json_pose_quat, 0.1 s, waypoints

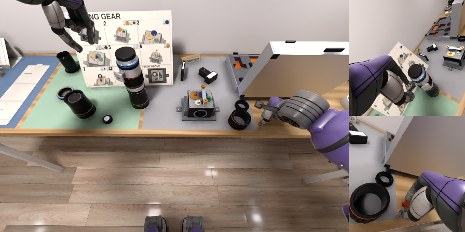R 431 -336 54, 0 -1 -100, 86 -51 0, 15, tips 15 26 125, 15 68 125, 6 44 74, -10 40 66. L 481 220 323, 0 0 -100, -87 50 0, 11, tips 15 -28 124, 15 -65 126, 6 -44 74, -10 -40 66. Base. Head 0 57. Camera 138 0 523, 54 0 -84, 0 -100 0
{"right": {"position": [0.431, -0.336, 0.054], "rotation": [0.003, 0.868, 0.497, -0.002], "gripper": 0.015, "thumb": [0.015, 0.026, 0.125], "index": [0.015, 0.068, 0.125], "middle": [0.006, 0.044, 0.074], "ring": [-0.010, 0.040, 0.066]}, "left": {"position": [0.481, 0.220, 0.323], "rotation": [0.002, -0.501, 0.866, -0.001], "gripper": 0.011, "thumb": [0.015, -0.028, 0.124], "index": [0.015, -0.065, 0.126], "middle": [0.006, -0.044, 0.074], "ring": [-0.010, -0.040, 0.066]}, "base": [0.000, 0.000, 0.000], "head": [0.000, 0.996]}

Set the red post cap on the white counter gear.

{"right": {"position": [0.433, -0.340, 0.050], "rotation": [0.000, 0.869, 0.495, -0.003], "thumb": [0.015, 0.027, 0.124], "index": [0.015, 0.067, 0.125], "middle": [0.006, 0.044, 0.075]}, "left": {"gripper": 0.012, "index": [0.015, -0.065, 0.125], "middle": [0.006, -0.044, 0.073], "ring": [-0.010, -0.040, 0.065]}, "head": [0.015, 0.989]}
